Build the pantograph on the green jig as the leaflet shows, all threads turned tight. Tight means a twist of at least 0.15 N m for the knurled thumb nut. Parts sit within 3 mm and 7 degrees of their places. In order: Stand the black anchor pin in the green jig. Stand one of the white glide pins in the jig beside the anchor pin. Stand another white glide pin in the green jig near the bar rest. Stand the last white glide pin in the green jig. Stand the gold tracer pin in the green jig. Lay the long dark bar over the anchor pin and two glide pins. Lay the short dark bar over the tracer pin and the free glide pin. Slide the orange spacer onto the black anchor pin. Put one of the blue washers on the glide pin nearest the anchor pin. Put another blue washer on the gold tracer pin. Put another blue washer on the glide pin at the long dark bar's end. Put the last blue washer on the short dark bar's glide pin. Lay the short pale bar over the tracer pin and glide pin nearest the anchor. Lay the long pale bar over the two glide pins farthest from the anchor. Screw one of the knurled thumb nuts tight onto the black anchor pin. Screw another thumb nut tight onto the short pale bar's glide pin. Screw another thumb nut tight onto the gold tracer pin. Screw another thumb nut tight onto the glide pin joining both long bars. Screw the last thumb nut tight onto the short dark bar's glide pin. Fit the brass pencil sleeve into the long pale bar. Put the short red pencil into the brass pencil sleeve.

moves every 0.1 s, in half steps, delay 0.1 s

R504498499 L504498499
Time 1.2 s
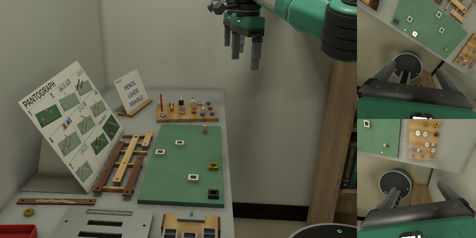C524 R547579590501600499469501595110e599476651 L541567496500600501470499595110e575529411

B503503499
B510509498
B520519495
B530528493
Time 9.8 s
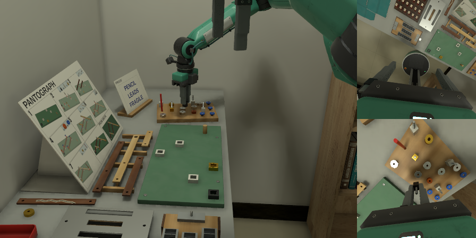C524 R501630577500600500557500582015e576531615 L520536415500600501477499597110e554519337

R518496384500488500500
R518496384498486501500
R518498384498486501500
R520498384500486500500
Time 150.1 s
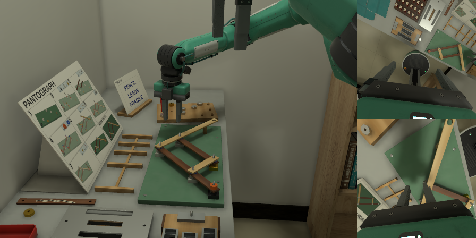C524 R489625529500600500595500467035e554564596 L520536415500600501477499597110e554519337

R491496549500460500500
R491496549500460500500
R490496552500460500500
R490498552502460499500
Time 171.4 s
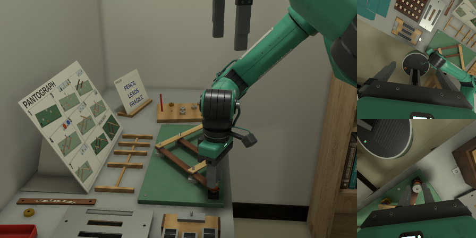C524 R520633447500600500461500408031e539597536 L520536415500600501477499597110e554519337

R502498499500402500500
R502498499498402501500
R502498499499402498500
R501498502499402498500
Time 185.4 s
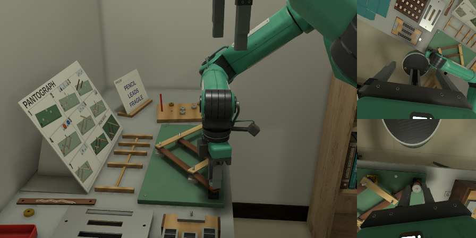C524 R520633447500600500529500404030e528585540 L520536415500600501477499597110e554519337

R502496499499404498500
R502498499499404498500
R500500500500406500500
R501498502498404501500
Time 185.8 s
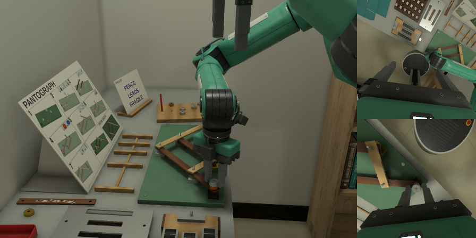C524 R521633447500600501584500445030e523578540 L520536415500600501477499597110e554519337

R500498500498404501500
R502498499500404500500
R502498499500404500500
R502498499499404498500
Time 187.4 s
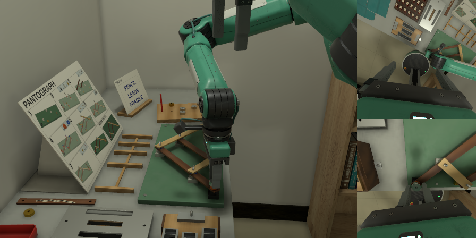C524 R521633447500600500489500599030e511556537 L520536415500600501477499597110e554519337

R500498500500538500500
R503498501500574500500
R503500501500594500500
R503500501502596499500
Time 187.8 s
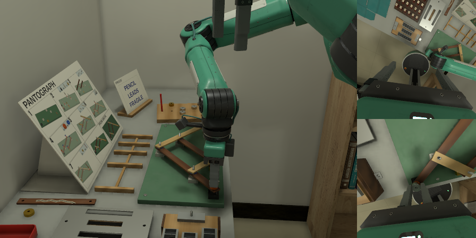C524 R520633446500600499532501595023e513560538 L520536415500600501477499597110e554519337

R503500501502596499492
R503498503500596500500
R503498503500596500500
R503500503500596500500
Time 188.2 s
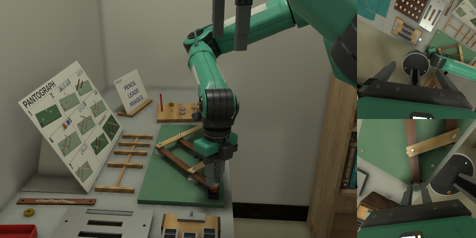C524 R520633446500600499581501559023e515565539 L520536415500600501477499597110e554519337

R503500501502596499500
R503500503502596499500
R503500503500596500500
R503500503500596500500
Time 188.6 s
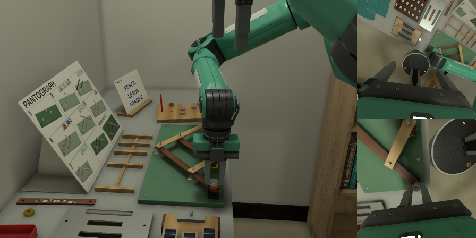C524 R520633446499600500600501493023e519571540 L520536415500600501477499597110e554519337

R503500503500596500500
R503500501500596500500
R503500501500596500500
R503500501502596499500
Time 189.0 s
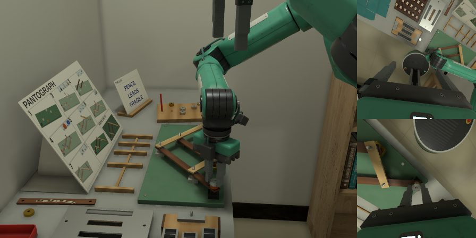C524 R520633446499600500572500431023e523578540 L520536415500600501477499597110e554519337

R503500501500596500500
R503500503500594500500
R503500503500596500500
R503500501502596499500
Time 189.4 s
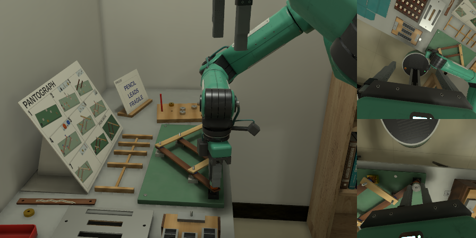C524 R520633446500600499511499401023e528586540 L520536415500600501477499597110e554519337

R503500501502596499500
R503500501502596499500
R503500503503596501500
R505500503503596501500
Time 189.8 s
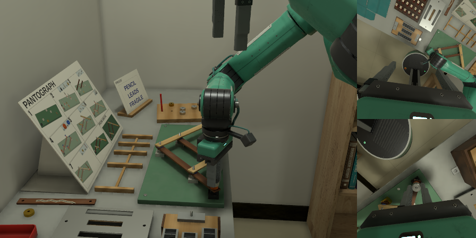C524 R520633447500600500438500422023e537595538 L520536415500600501477499597110e554519337

R504500501500596500500
R504500501500596500500
R503500501500582500500
R503500501502556499500
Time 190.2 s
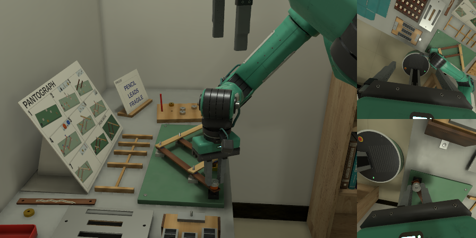C524 R520633447499600500404499471023e543601535 L520536415500600501477499597110e554519337

R503498501500492500500
hold
hold
R502498499
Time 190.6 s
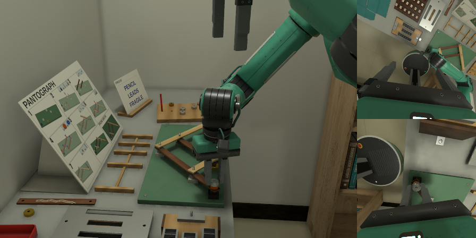C524 R520633447499600500404499474022e544602535 L520536415500600501477499597110e554519337

hold
R502498499500504500490
R502498499500534500500
R502498499500566500500
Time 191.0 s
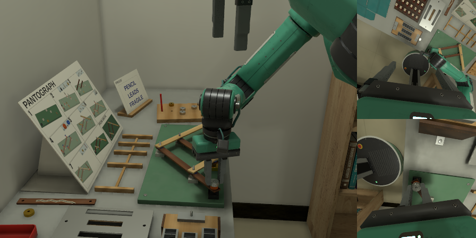C524 R520633447499600500403499477022e544602534 L520536415500600501477499597110e554519337

R503498501500558500500
hold
hold
R503498501500502500500
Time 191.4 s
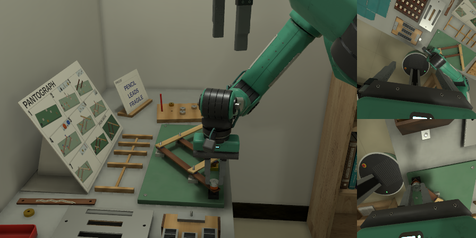C524 R520633447499600500400499507023e549606532 L520536415500600501477499597110e554519337

hold
hold
R503498501500502500512
hold
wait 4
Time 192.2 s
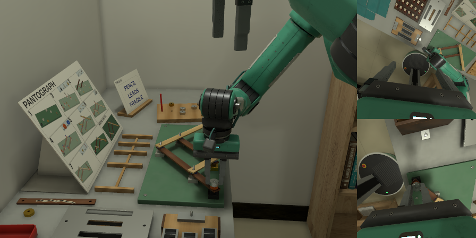C524 R520633447499600500400499507028e549606532 L520536415500600501477499597110e554519337

hold
hold
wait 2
R499492504
R499476515
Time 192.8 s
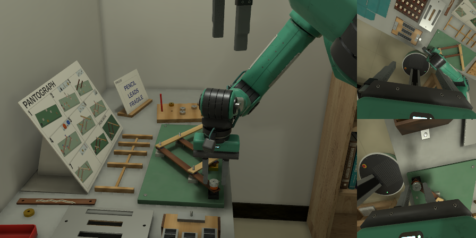C524 R520632447499600500400499508035e549606532 L520536415500600501477499597110e554519337

R496466537
R492470570
R487482597
R485490611
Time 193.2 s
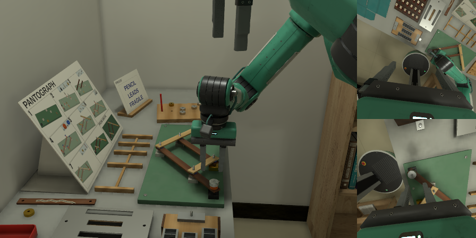C524 R518627460499600500400499508035e549603543 L520536415500600501477499597110e554519337

R484494613500498500500
R484496613
R485496611
R484496609
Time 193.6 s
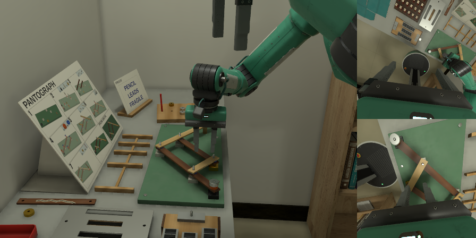C524 R514626483499600499400499507035e554597565 L520536415500600501477499597110e554519337

R484496609
R485496611
R485496611
R485496611
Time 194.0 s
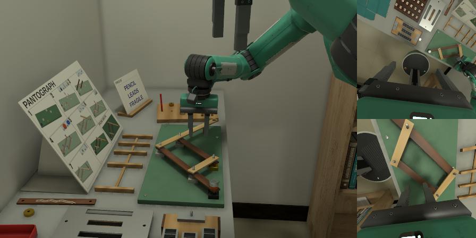C524 R511626504499600499400499507035e560590579 L520536415500600501477499597110e554519337

R485494611
R485494611500498500500
R483496611
R483496611
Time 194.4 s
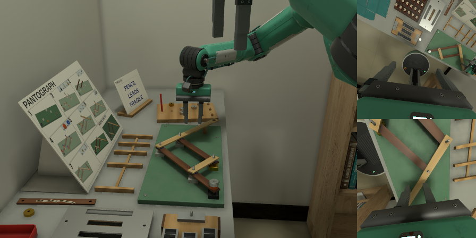C524 R507625527500600499400500506035e568576596 L520536415500600501477499597110e554519337

R484494609
R486494608503500501500
R486494608
R485494611
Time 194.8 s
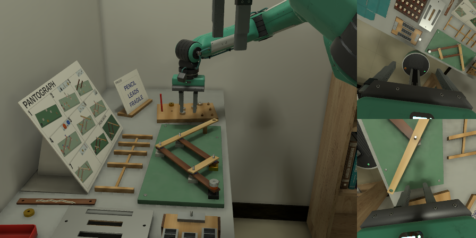C524 R503625550499600499400499506035e575560608 L520536415500600501477499597110e554519337

R485496611
R486498608500498500500
R486500602
R488506589
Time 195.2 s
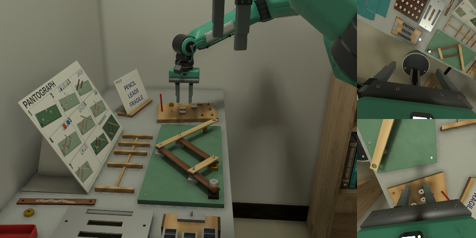C524 R498626576500600499400500506035e578538614 L520536415500600501477499597110e554519337

R493514566
R498522537
R503522514
R503514501
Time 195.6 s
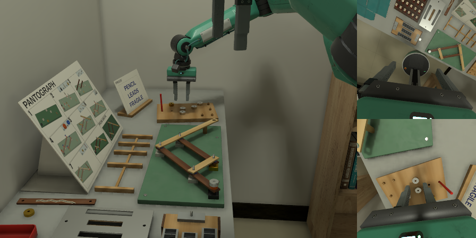C524 R497629585500600499400500506035e578537615 L520536415500600501477499597110e554519337

hold
hold
R504496499
hold
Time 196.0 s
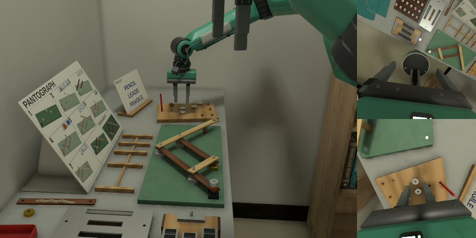C524 R497631585500600499400500506035e579539614 L520536415500600501477499597110e554519337

R504498499502500499500
hold
hold
R504504501
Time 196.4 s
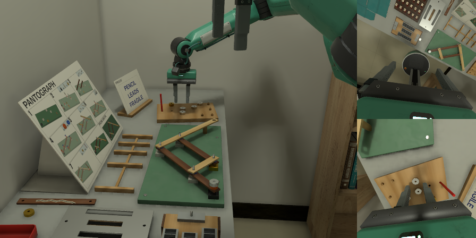C524 R497631585500600500400500506035e579540614 L520536415500600501477499597110e554519337

R508520504
R508534504
R507540502
R504536501
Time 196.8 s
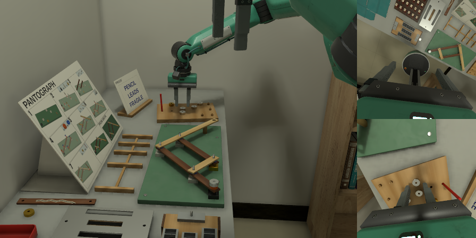C524 R498637586500600500400500506035e579545613 L520536415500600501477499597110e554519337

R504528499
R501516497
R504508499
hold
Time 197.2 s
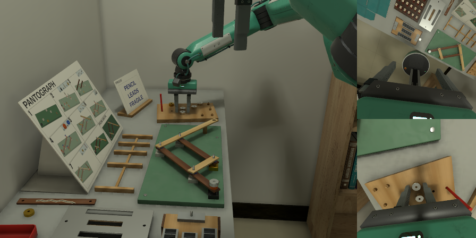C524 R498642586500600500400500506035e580550612 L520536415500600501477499597110e554519337

R504500499
hold
R502498499
hold
hold
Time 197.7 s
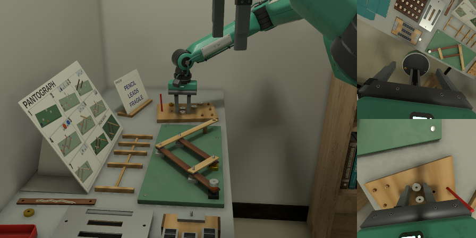C524 R498642586500600500400500506035e580550612 L520536415500600501477499597110e554519337

R502498499500500500465
hold
hold
R504496499
R504494499
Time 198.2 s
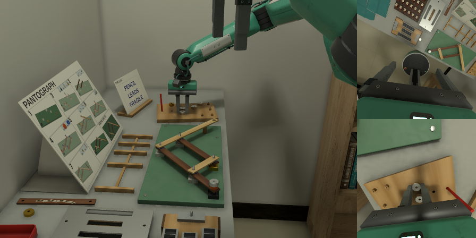C524 R497643586500600500400500506022e580550612 L520536415500600501477499597110e554519337

R503476497
R501456491501498502500
R503434472501494502500
R505424447500488500500
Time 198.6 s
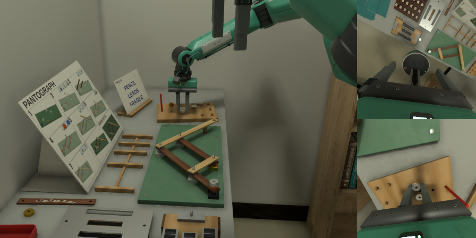C524 R498638585500600500400500505022e579546613 L520536415500600500477499597110e554519337

R507434422499482498500
R509454402499478498500
R511476391498474501500
R511486389498474501500
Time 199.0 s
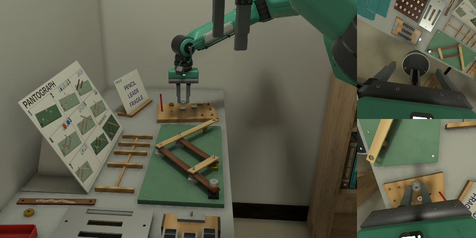C524 R499625567500600500400500491022e577547612 L520536415500600501477499597110e554519337

R510494387500474500500
R510494385500474500500
R510496385500474500500
R510494387500474500500
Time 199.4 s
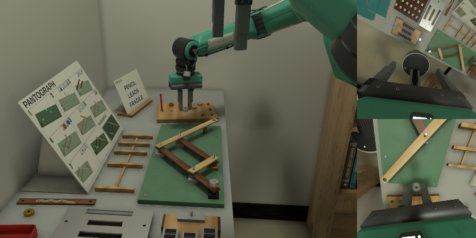C524 R501624547500600500403500474022e573560607 L520536415500600500477500597110e554519337

R510494387500474500500
R510494385499474498500
R510496385499472498500
R508496387500472500500
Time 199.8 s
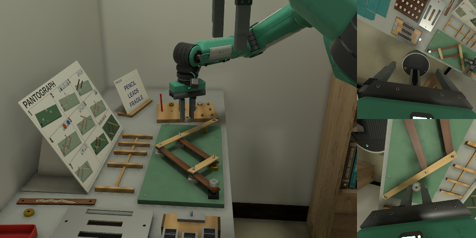C524 R502623523500600500410500456022e563575594 L520536415500600500477499597110e554519337

R510496387498474501500
R510494387498474501500
R510494387500474500500
R510494385500474500500
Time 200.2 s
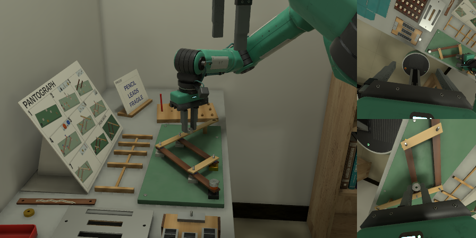C524 R504622500500600500421500439022e553585578 L520536415500600500477499597110e554519337

R508496387500474500500
R510498391498474501500
R509504402498476501500
R508512419500482500500
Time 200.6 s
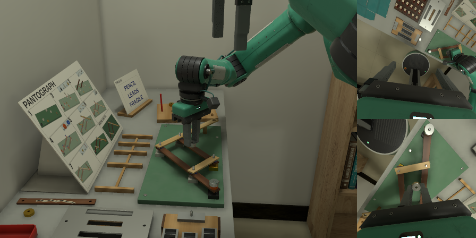C524 R506621476500600500434500425022e542591559 L520536415500600501477499597110e554519337

R506520449500488500500
R505524477
R501518496
R502510499
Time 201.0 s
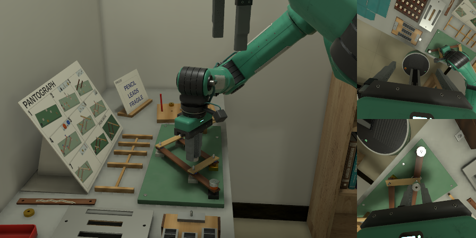C524 R507625464500600500441500419022e539593550 L520536415500600501477499597110e554519337

hold
hold
hold
hold
hold
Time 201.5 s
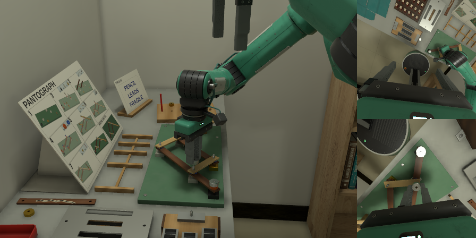C524 R507627464500600500441500419022e540594550 L520536415500600501477499597110e554519337

R501500502
R499504504
R499508504
R501508502
R503508501
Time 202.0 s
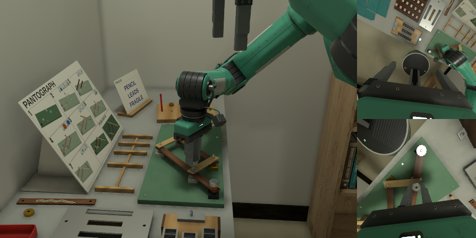C524 R506628465500600500441500419022e540594550 L520536415500600501477499597110e554519337

R503508501
R503508501
R502508499
R500508500
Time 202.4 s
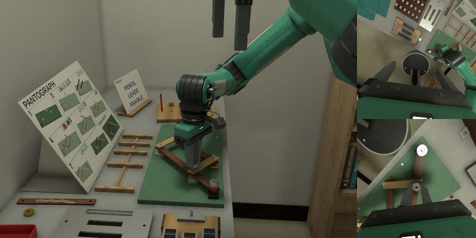C524 R507630465500600500441500419022e541594550 L520536415500600501477499597110e554519337

R500508500
R503506501
hold
R503500501
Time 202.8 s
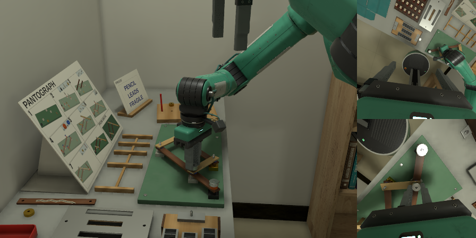C524 R506632465499600500441499419022e541595551 L520536415500600501477499597110e554519337

hold
hold
R502500499500516500504
R502500499500548500500
R502500499500576500500
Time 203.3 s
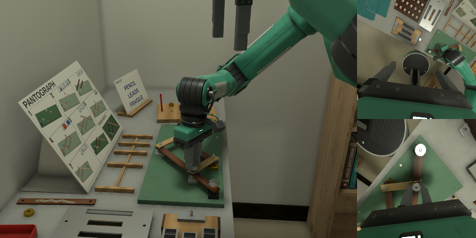C524 R506632465500600500435499424022e542595550 L520536415500600501477499597110e554519337

R504502499500588500500
R504502499500590500500
R502502499501590502500
R502502499501590502500
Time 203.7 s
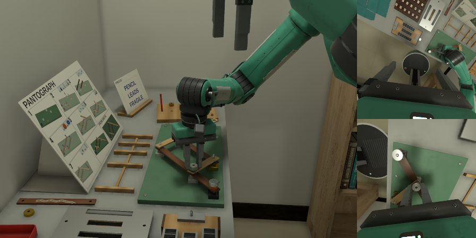C524 R507632465500600500403500476022e547601546 L520536415500600501477499597110e554519337

R502502499501592502500
R501502497500574500500
R501502497500540500500
hold
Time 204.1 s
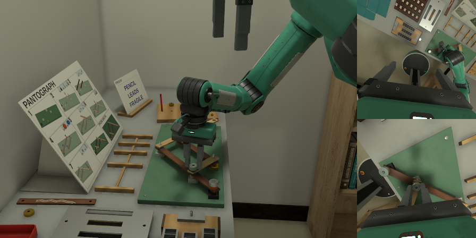C524 R507632465500600500406500533022e555608539 L521536415500600501477499597110e554519337

hold
R502502499498496501510
R500502500498466501508
R500500500500428500500
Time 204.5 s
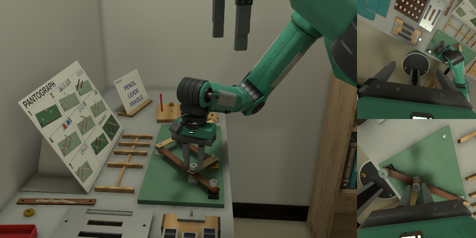C524 R507632465500600500405500531032e555608539 L520536415500600501477499597110e554519337

R501496502500408500500
R502498499500404500500
R502498499500404500500
R502498499500404500500
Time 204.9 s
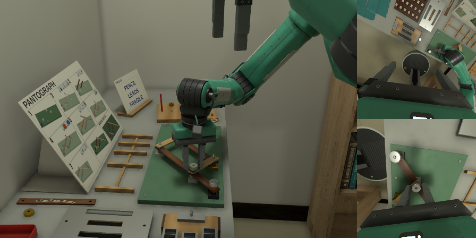C524 R507632465499600500406500467030e548602546 L520536415500600501477499597110e554519337

R501498502499404498500
R501498502499404498500
R500496500500404500500
R502496499500404500500
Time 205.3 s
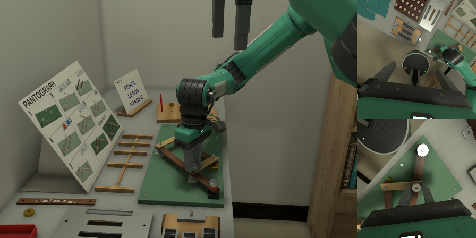C524 R507632465500600500449500414030e540594551 L520536415500600501477499597110e554519337

R502498499500404500500
R503498501499404498500
R502498499499404498500
R502498499500404500500
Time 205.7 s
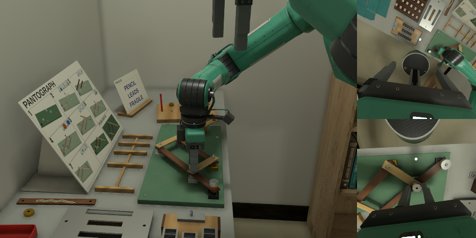C524 R507632465500600500525500403030e533585554 L520536415500600501477499597110e554519337

R500498500500404500500
R500496500500404500500
R502498499499402498500
R503498501499402498500
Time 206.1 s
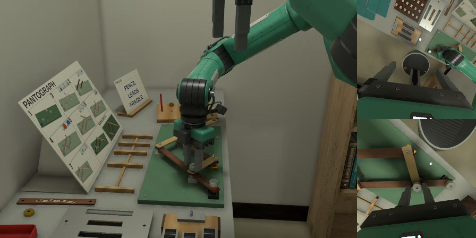C524 R507632465500600500582501442030e529578556 L520536415500600501477499597110e554519337

R502498499500404500500
R502496499498404501500
R502498499500404500500
R502498499500404500500
